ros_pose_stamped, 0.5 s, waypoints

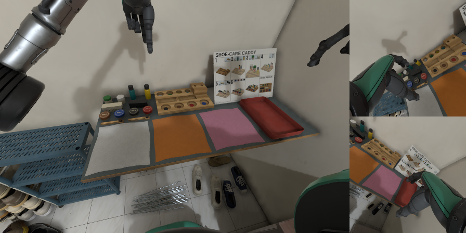R 306 -449 386, 0 0 -100, 100 0 0, 89, tips 15 -6 124, 24 96 126, 6 100 125, -10 40 67, -22 39 60. L 566 -35 394, 1 0 -100, -100 0 -1, 88, tips 15 6 124, 24 -96 126, 6 -100 125, -10 -40 66, -21 -39 60. Base. Head -12 42. Camera 98 -19 515, 70 -16 -70, -21 -98 1
right_pose: {position: {x: 0.3058, y: -0.4488, z: 0.3865}, orientation: {x: 0.707, y: 0.707, z: 0.000, w: 0.000}}
right_gripper: {position: 0.0893}
right_thumb: {thumb_x: 0.0152, thumb_y: -0.0063, thumb_z: 0.1244}
right_index: {index_x: 0.0238, index_y: 0.0959, index_z: 0.1255}
right_middle: {middle_x: 0.0058, middle_y: 0.1001, middle_z: 0.1253}
right_ring: {ring_x: -0.0095, ring_y: 0.0404, ring_z: 0.0669}
right_little: {little_x: -0.0216, little_y: 0.0390, little_z: 0.0599}
left_pose: {position: {x: 0.5657, y: -0.0348, z: 0.3943}, orientation: {x: -0.708, y: 0.707, z: -0.003, w: 0.003}}
left_gripper: {position: 0.0885}
left_thumb: {thumb_x: 0.0153, thumb_y: 0.0059, thumb_z: 0.1243}
left_index: {index_x: 0.0239, index_y: -0.0955, index_z: 0.1255}
left_middle: {middle_x: 0.0059, middle_y: -0.0995, middle_z: 0.1253}
left_ring: {ring_x: -0.0097, ring_y: -0.0397, ring_z: 0.0664}
left_little: {little_x: -0.0209, little_y: -0.0386, little_z: 0.0598}
base: {forward: 0.0000, left: 0.0000, turn_left: 0.000}
head: {pan: -0.212, tilt: 0.732}

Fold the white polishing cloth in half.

right_pose: {position: {x: 0.3484, y: -0.4271, z: 0.3231}, orientation: {x: 0.707, y: 0.707, z: 0.000, w: -0.001}}
right_gripper: {position: 0.0766}
right_thumb: {thumb_x: 0.0152, thumb_y: 0.0014, thumb_z: 0.1249}
right_index: {index_x: 0.0238, index_y: 0.0920, index_z: 0.1254}
right_middle: {middle_x: 0.0058, middle_y: 0.0929, middle_z: 0.1253}
right_ring: {ring_x: -0.0096, ring_y: 0.0401, ring_z: 0.0655}
right_little: {little_x: -0.0214, little_y: 0.0390, little_z: 0.0595}
left_pose: {position: {x: 0.5460, y: 0.0435, z: 0.3317}, orientation: {x: -0.707, y: 0.707, z: 0.000, w: 0.000}}
left_gripper: {position: 0.0779}
left_thumb: {thumb_x: 0.0154, thumb_y: -0.0007, thumb_z: 0.1242}
left_index: {index_x: 0.0239, index_y: -0.0929, index_z: 0.1255}
left_middle: {middle_x: 0.0059, middle_y: -0.0934, middle_z: 0.1253}
left_ring: {ring_x: -0.0097, ring_y: -0.0403, ring_z: 0.0656}
left_little: {little_x: -0.0215, little_y: -0.0391, little_z: 0.0593}
base: {forward: -0.0002, left: -0.0004, turn_left: -0.001}
head: {pan: -0.213, tilt: 0.732}
